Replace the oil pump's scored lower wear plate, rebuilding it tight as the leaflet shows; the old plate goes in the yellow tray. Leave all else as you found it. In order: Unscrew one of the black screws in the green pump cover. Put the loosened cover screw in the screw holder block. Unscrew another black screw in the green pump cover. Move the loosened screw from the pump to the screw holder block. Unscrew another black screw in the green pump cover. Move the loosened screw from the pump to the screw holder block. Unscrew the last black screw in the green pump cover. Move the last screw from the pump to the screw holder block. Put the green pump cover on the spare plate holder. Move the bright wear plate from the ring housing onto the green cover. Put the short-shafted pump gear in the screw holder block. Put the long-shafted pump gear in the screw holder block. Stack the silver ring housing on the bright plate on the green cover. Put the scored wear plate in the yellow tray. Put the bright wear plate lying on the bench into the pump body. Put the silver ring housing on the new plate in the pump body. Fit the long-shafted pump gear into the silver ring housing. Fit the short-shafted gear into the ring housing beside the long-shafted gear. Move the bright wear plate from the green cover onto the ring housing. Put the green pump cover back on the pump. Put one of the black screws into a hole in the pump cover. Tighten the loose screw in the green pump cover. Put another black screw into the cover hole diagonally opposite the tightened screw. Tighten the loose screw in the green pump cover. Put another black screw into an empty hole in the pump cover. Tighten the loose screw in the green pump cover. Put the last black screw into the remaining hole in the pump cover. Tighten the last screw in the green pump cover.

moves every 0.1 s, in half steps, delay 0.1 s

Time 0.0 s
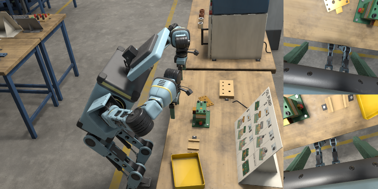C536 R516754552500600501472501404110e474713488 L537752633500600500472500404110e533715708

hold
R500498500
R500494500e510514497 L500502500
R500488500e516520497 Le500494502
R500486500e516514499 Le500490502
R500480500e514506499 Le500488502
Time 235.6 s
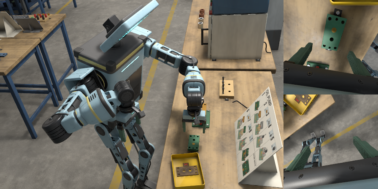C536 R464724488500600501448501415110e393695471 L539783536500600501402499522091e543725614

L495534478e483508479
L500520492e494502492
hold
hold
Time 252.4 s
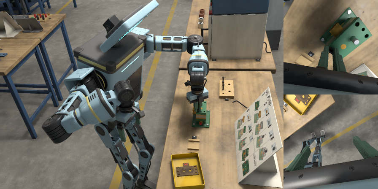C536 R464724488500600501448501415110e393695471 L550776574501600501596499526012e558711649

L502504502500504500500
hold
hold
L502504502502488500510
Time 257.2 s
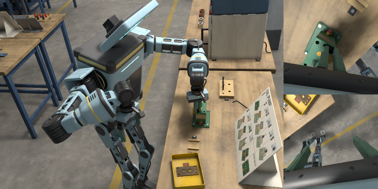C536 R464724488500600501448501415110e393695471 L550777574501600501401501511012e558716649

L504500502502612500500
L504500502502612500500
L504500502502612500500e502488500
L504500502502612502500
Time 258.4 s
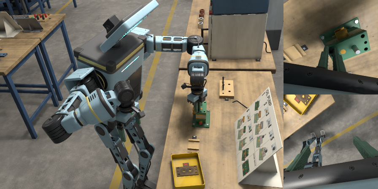C536 R464724488500600501448501415110e393696471 L550777574501600501589499545012e558712649

L504500500500556500500e500492498
hold
hold
L504500498500488498510
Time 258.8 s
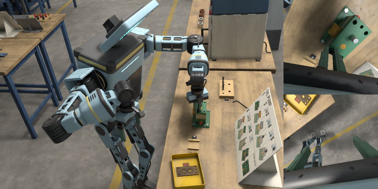C536 R464724488500600501448501415110e393695471 L550777574501600501598499522012e558711649

L504500498500470498507
L504500500500434498500
L500500500498404498500
L498500500498390498500e500504502
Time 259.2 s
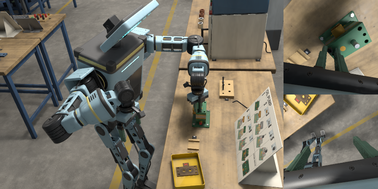C536 R464724488500600501448501415110e393695471 L551777574502600501578498563019e558712649

L498500500500388500500
L500500500500388498500
L500500500498388498500
L500500500498388498500e500502502
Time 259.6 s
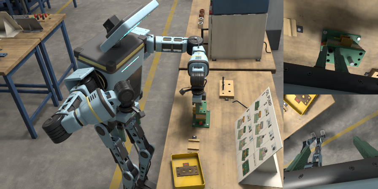C536 R464724488500600501448501415110e393695471 L551777574501600501515498599019e558713649

L500502502500388498500
L500500500500388498500
L498500500500386500500
L500498498498386498500e500504500
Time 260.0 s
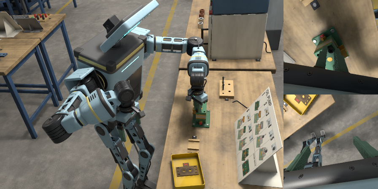C536 R464724488500600501448501415110e393695471 L551777574501600502435500576019e558715649

L500500500498388498500
L500500500500388498500
L500502500500388500500
L500500500498388498500e498504502
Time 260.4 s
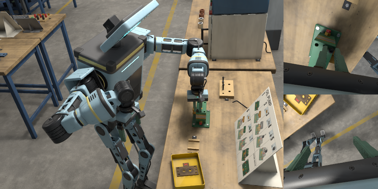C536 R464724488500600501448501415110e393696471 L551777574501600502400501501019e558716650

L500500500498388498500
L500500500498388498500
L498502500500388500500
L500500500500388498500e500506500
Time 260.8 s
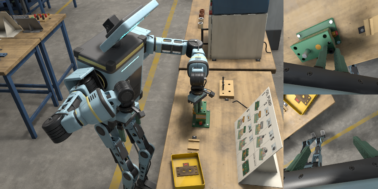C536 R464724488500600501448501415110e393695471 L550777574501600501442502419019e557719650

L500500500500388498500
L498500500498386498500
L498500500498384498500
L500500502498392498500e498506502
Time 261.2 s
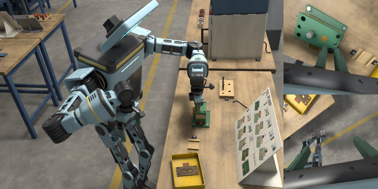C536 R464724488500600501448501415110e393695471 L550777574501600501514501401019e557721650

L500500500500432500500
L500500500500476500500
L500502500
hold
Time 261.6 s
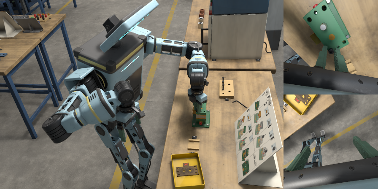C536 R464724488500600501448501415110e393695471 L550777574501600502553501415019e557722650

L500498500500502500481
L500500500500512500500
L500500500500528500500
L500500500500562502500
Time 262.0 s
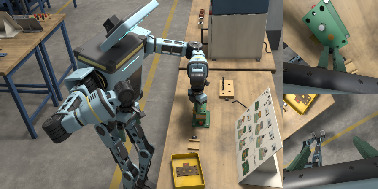C536 R464724488500600501448501415110e393695471 L550777574501600501547500412012e557722650

L500500500502596502500
L500500500502610502500e504486500
L500500502502610502500
L500500502502610502500
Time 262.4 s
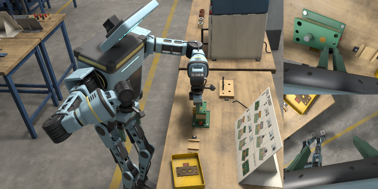C536 R464724488500600501448501415110e393695471 L550777574501600501478501402012e557720650

L500500502502610502500e502488500
L500500502502612502500
L500500502502612502500
L500500502502610502500e500488500
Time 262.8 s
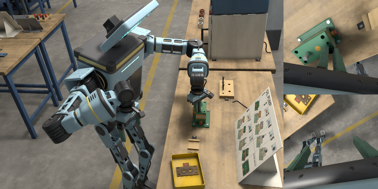C536 R464724488500600501448501415110e393696471 L550777574501600501408502461012e558718650

L500500502502610502500
L500500502502612502500
L500500502500612502500e502490500
L500500502500612502500
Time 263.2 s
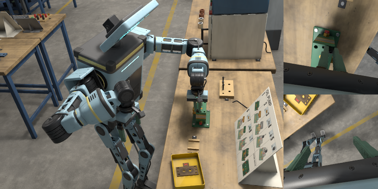C536 R464724488500600501448501415110e393695471 L550777574501600501406501533012e558716649

L500500502502610500500
L502500502502610500500
L502500502502612502500e502488498
L502500502502612502500
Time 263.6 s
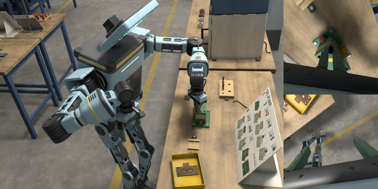C536 R464724488500600501448501415110e393695471 L550777574501600501472499596012e558714649

L502500502502610500500
L502500502502610500500
L502500502502612502500e500490498
L502500502502612502500
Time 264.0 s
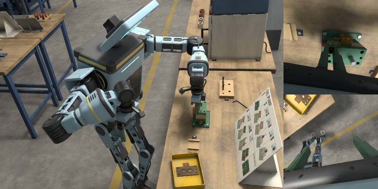C536 R464724488500600501448501415110e393695471 L550777574501600501554498584012e558713649

L502500502502610502500
L502500502500610502500e500492500
L502500500500604502500
L502500500500566500500
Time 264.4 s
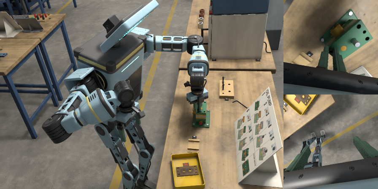C536 R464724488500600501448501415110e393695471 L550777574501600501596499527012e558711649

hold
hold
hold
L500500500500488500510
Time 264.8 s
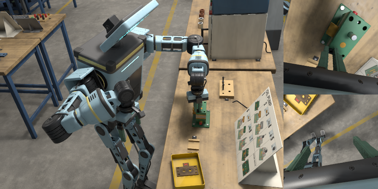C536 R464724488500600501448501415110e393695471 L550777574501600501600499508012e558711649

L500500500500470500507
L500500500500436498500
L500500500500406498500e500500500
L500500500500392498500
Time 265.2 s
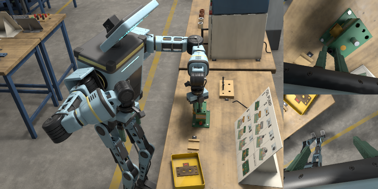C536 R464724488500600501448501415110e393695471 L550777574501600501586498551019e558712649

L500500500500388498500
L500500500498386498500
L500500500498388498500e500502502
L500500500500388498500
